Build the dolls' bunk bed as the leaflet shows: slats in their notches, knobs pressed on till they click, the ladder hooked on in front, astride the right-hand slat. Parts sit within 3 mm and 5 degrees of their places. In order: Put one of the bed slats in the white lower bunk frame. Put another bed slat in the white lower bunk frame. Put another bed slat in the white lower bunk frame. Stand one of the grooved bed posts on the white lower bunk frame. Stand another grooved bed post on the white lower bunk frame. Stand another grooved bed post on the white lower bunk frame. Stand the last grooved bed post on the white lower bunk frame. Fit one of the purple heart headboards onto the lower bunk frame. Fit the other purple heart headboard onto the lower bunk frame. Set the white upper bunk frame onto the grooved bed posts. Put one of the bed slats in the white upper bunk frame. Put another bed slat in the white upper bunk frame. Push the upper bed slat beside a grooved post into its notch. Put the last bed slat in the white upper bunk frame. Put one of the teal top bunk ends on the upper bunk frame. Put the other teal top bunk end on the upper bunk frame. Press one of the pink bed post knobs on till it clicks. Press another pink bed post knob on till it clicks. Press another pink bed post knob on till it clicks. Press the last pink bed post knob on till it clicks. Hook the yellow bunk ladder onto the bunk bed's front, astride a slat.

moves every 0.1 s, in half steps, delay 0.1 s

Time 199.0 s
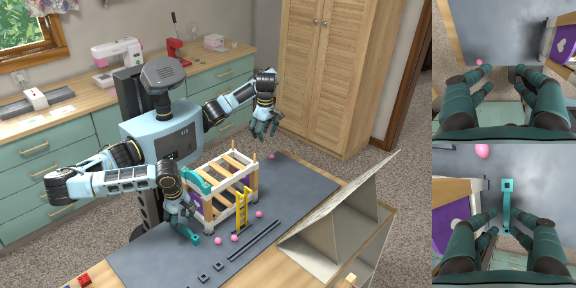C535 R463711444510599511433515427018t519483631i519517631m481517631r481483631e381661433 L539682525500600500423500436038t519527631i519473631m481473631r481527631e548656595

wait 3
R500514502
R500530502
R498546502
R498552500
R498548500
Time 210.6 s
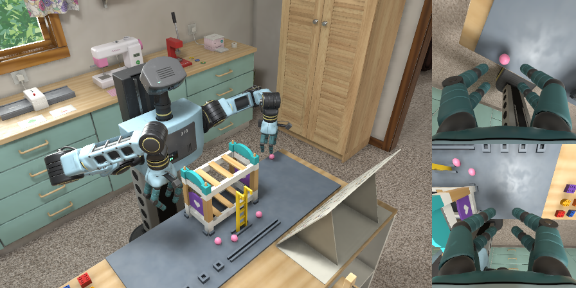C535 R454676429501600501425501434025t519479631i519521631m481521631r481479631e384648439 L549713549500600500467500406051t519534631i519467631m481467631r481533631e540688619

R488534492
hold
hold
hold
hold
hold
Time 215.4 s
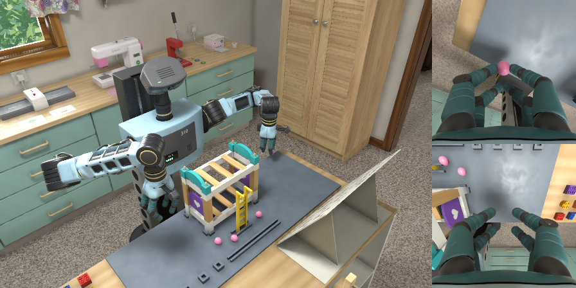C535 R452682427500600500425500434025t519479631i519521631m481521631r481479631e381652437 L547715548501600500467500406017t519515630i519483631m481494631r481504631e541687619

L410372413e545364405
L401370405e529352393
L397368401e507346386
L393368399e487352382
L393370399e469362377
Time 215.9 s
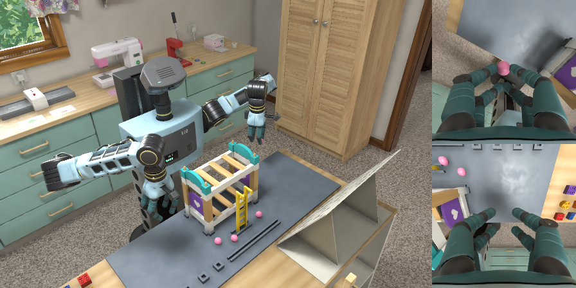C535 R452682427500600500425500434025t519479631i519521631m481521631r481479631e381652437 L531690531501600500467501406017t519515630i519483631m481493631r481504631e549662600

L393378399e455378379
L395394399e447396382
L402420409e445418394
L420454424
L441484446
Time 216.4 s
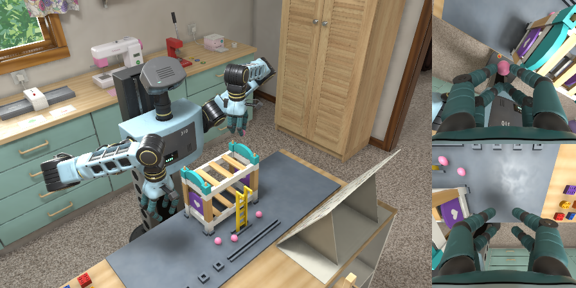C535 R452682426500600500425500434025t519479631i519521631m481521631r481479631e381652437 L511667512501600501467501406017t519515630i519483631m481494631r481504631e540638577

L467504469
L484512486
hold
hold
hold
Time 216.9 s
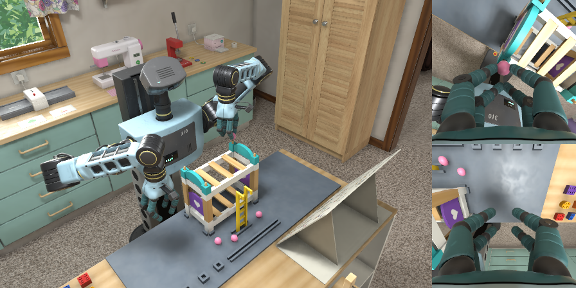C535 R452682426500600500425500434025t519479631i519521631m481521631r481479631e381652437 L504666504501600500467501406017t519515630i519483631m481493631r481504631e537634569

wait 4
L500500502
L500504502504500500500
L502508502506500502500
L502510502
L500512502504500500500
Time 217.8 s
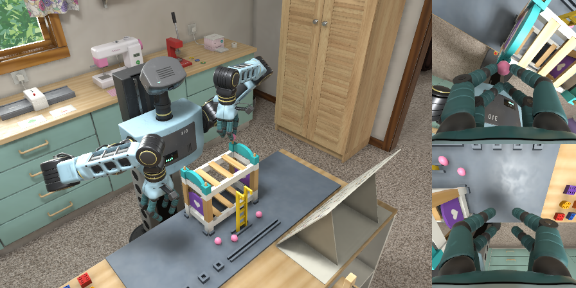C535 R452682426500600500425500434025t519479631i519521631m481521631r481479631e381652437 L504667504500600502467502406017t519515630i519483631m481494631r481504631e537634569

L500514502
L498512502
hold
hold
hold
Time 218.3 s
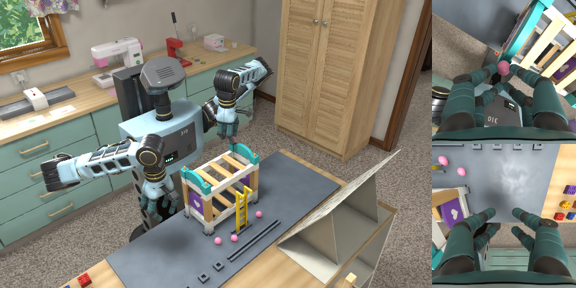C535 R452682426500600500425500434025t519479631i519521631m481521631r481479631e381652437 L504669504500600503467503406017t519515630i519483631m481493631r481504631e537635568

hold
L500508502t500490496i500519492m500519490r500481489
L500514504t500482492i500529485m500529482r500471481
L500520504t500478489i500535479m500534475r500466474
L500520502t500478489i500535479m500534475
L500520502i500535479r500466473
hold
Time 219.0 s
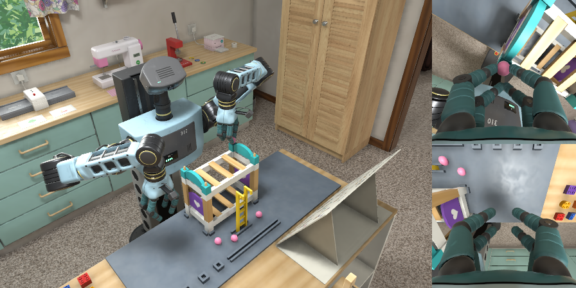C535 R452682427500600500425500434025t519479631i519521631m481521631r481479631e381652437 L504671504501600503467503406015t519514630i519483630m481494631r481504631e538635568

L502508502t500478489
L502500502
L500498502
hold
L500500502
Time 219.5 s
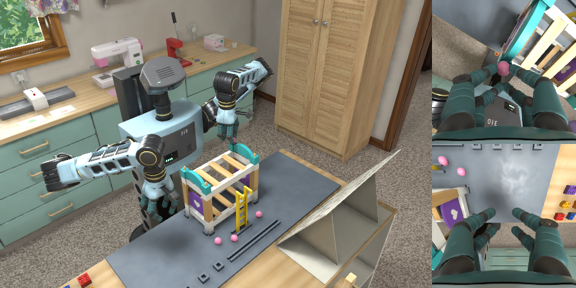C535 R452682426500600500425500434025t519479631i519521631m481521631r481479631e381652437 L504671504501600503467503406015t519514629i519483630m481494631r481504631e538635568

hold
hold
R514506486502500500500t500487500i500513500m500512500r500488500 L500500502t500489496i500519492m500519490r500481489
R533514467504500500500 L500498502t500501500i500500499m500499500r500499500
R566532440510500500500m500510500r500490500 Lt500502500i500498500m500498500r500502500
R594546423516500502500e605496483 L500496502t500504500i500496500m500496500r500504500
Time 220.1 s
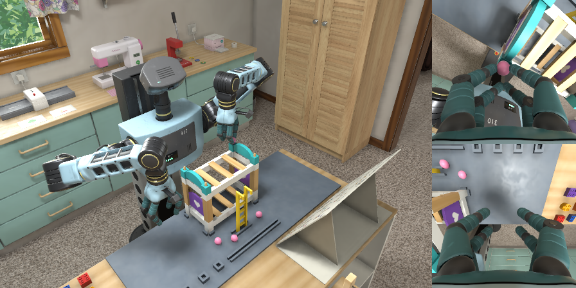C535 R455683424500600502425501434046t519468631i519531631m481530631r481470631e383652437 L504671504500600503467503406018t519516630i519481630m481492631r481505632e538635568

R612560429518500502500 L500480502t500510500i500490500m500485499r500515499
R615566451520502503500 L500464504t500514501i500487500m500482500r500520500
R608570491520502501500 L504452506t500508501i500493500r500517500e486486500
R599570531520502501500 L510452510t500502501i500500501e488488506
R586572574520500499500 L531464523
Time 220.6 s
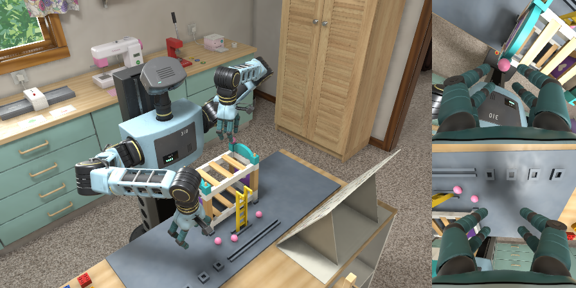C535 R476695414497599516425509435051t519466631i519533631m481533631r481467631e405653434 L504665505500600503467503406042t519528631i519470631m481475631r481524631e537634568

R575570608520500499500 L559482540498500500500i500502500
R557568620518500500500 L592498557
R539562611514502500500 L616514571496500500500
R522550579510502500500 L630538580496500500500e549572593
R509538546 L630564582e545584597
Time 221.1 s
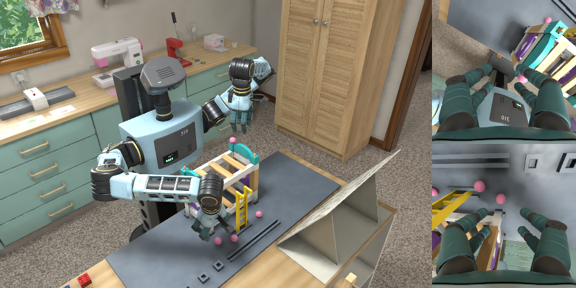C535 R489708433497596527424516437051t519466631i519534631m481533631r481467631e415658433 L519663513499600501467501406038t519527631i519473631m481473631r481527631e541638577

L610584571
L585592554500500498500
R498504504 L551580533500500498500
L525560519
L508534508
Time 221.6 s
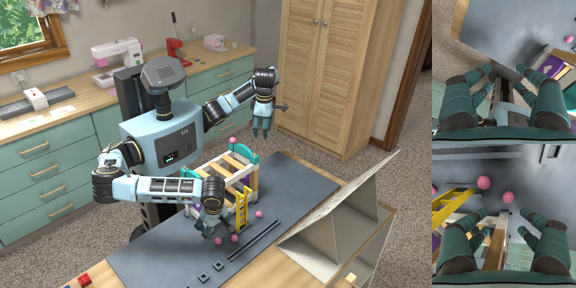C535 R490712437497596529424517437051t519466631i519534631m481533631r481467631e415660432 L538679525499600500467500405038t519527631i519473631m481473631r481527631e548654593

hold
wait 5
L498500500
hold
hold
R498514500t500505500i500495500m500495500r500505500
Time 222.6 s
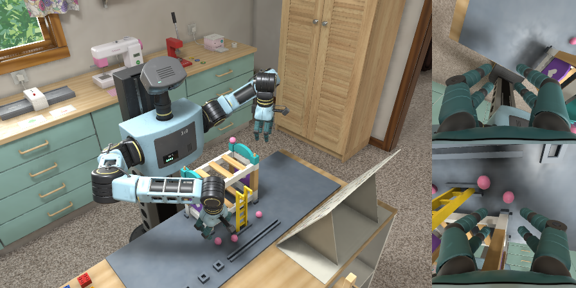C535 R489712437497595530424517437051t519466631i519534631m481533631r481467631e415660432 L539682525500600500467500405038t519527631i519473631m481473631r481527631e549657595

R498530498
R496546498t500505500m500495500r500505500e502512496
R496552500t500505500i500496500m500495500r500505500
R496548500t500505500i500496500m500495500r500505500
R498540500t500505500i500496500m500494500r500505500
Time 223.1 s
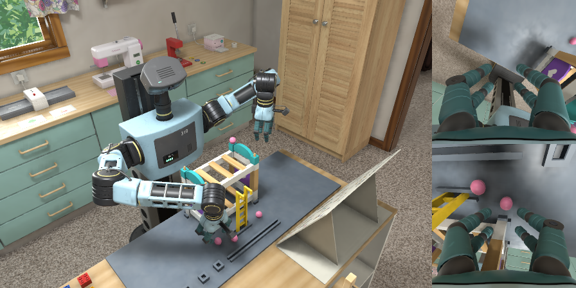C535 R489719436497595530424517437038t519473631i519528631m481527631r481473631e415661432 L539682525500600500467500405038t519527631i519473631m481473631r481527631e549657595

R498526500t500505500i500496500m500494500r500505500
Rt500504500i500496500m500494500r500505500
Rt500504500i500496500m500494500r500505500
Rt500504500i500496500m500494500r500505500
Rt500504500i500496500m500494500r500505500
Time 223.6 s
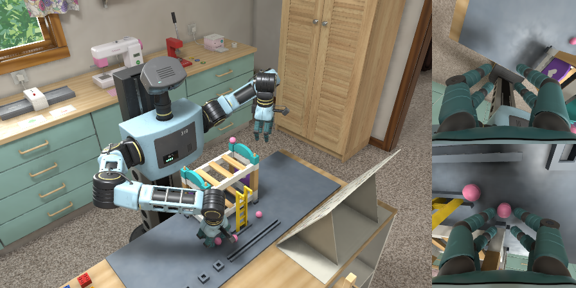C535 R489723436497595530424517437026t519480631i519522631m481518631r481480631e415663431 L539682525500600500467500405038t519527631i519473631m481473631r481527631e549657595

Rt500504500i500496500m500494500r500505500
Rt500504500i500496500m500494500r500505500
Rt500499500i500501500m500494500r500505500
Rt500499500m500494500r500505500
Rm500494500r500505500
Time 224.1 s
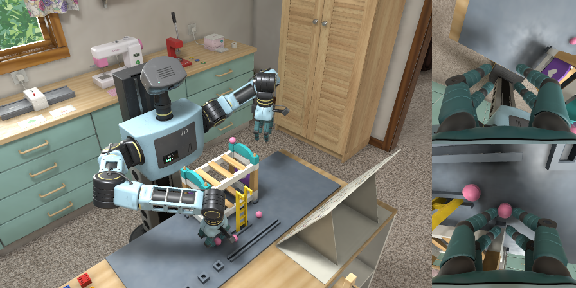C535 R489723436497596529424517437021t519483631i519520631m481510631r481487631e415663431 L539682525500600500467500405038t519527631i519473631m481473631r481527631e549657595

Rm500495500r500505500
Rr500505500
Rr500505500
Rt500504499i500495499m500493497r500505498
Rt500508498i500489497m500487494r500510495
Rt500501500i500499500m500498499r500503499
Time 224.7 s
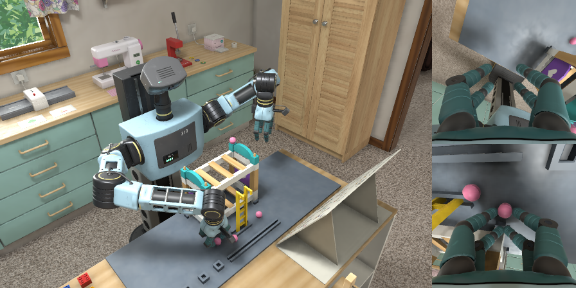C535 R489723436497596530424517437021t519483631i519520631m481506632r481493632e415663431 L539682525500600500467500405038t519527631i519473631m481473631r481527631e549657595

Rt500502499i500496499m500493497r500507497
Rt500506497i500490497m500488494r500513494
Rt500509496i500486495m500484491r500517492
hold
Ri500486495m500484492
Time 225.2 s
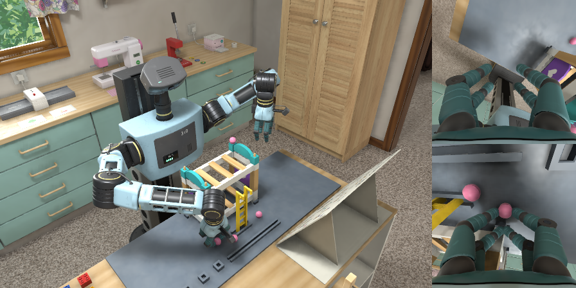C535 R489723436497596529424517437017t519486630i519519631m481504631r481493631e415663431 L539682525500600500467500405038t519527631i519473631m481473631r481527631e549657595

R498490502t500507498
R498474502
R498442500
R498400500
R500362500
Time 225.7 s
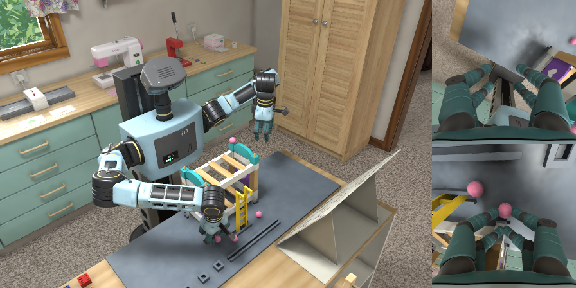C535 R489718436497596529424517437017t519485630i519519630m481504631r481494631e415662431 L539682525500600500467500405038t519527631i519473631m481473631r481527631e549657595

R500336502e513442528
R498324502e523436537
R498318502
R496322504
R496336508
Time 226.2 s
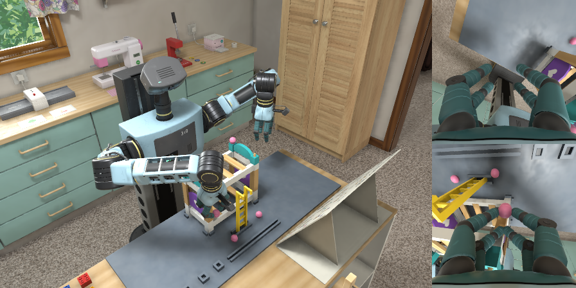C535 R489686436498596529424518437017t519485630i519519630m481504631r481494631e417651437 L539682525500600500467500405038t519527631i519473631m481473631r481527631e549657595

R492354512e542436563
R479384527e514432558
R463410549e479438543
R442446572e435454518
R427476592e408468503
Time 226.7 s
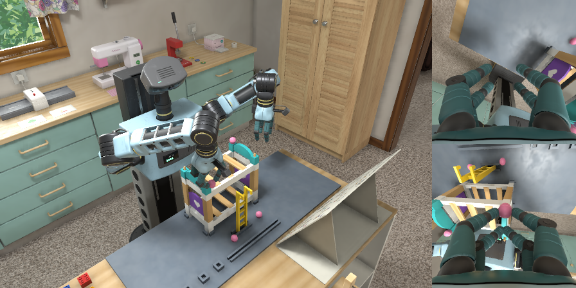C535 R486661441497596529424517437017t519485630i519519630m481504631r481494631e421639447 L539682525500600500467500405038t519527631i519473631m481473631r481527631e549657595

R417500602
R415512608
R415518606
R421522602e416500500
R436522580e434502502
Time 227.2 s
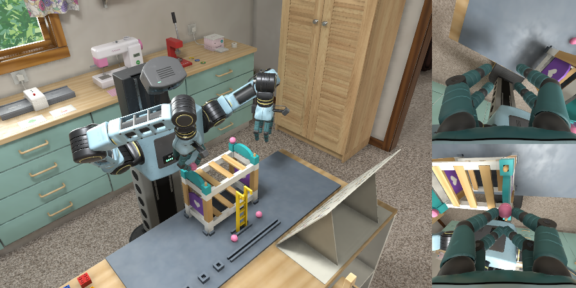C535 R471661461498596529424517437017t519485630i519519630m481504631r481494631e402635447 L539682525500600500467500405038t519527631i519473631m481473631r481527631e549657595

R454522559
R473518533
R488514518
R494508506
hold
